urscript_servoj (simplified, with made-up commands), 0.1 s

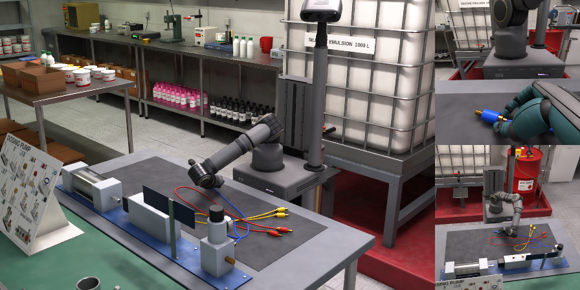R joints -47 65 -57 85 -159 -104 19, 377 -19 893, -22 -67 -71, -94 35 -4, 3, tips 13 28 105, 14 50 105, 5 37 58. Torso joints 529. Base. Camera 1548 1237 1696, -65 -68 -34, -72 70 -2
servoj([-0.8217, 1.1286, -0.9936, 1.4801, -2.7689, -1.8072, 0.3383])
rq_move(246)
set_thumb([0.013, 0.028, 0.105])
set_index([0.014, 0.050, 0.105])
set_middle([0.005, 0.037, 0.058])
set_torso([0.529])
set_base([0.000, 0.000, 0.0000])

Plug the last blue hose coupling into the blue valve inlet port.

rq_move(254)
set_thumb([0.013, 0.035, 0.103])
set_index([0.014, 0.044, 0.103])
set_middle([0.005, 0.037, 0.055])
set_base([0.000, 0.000, 0.0001])
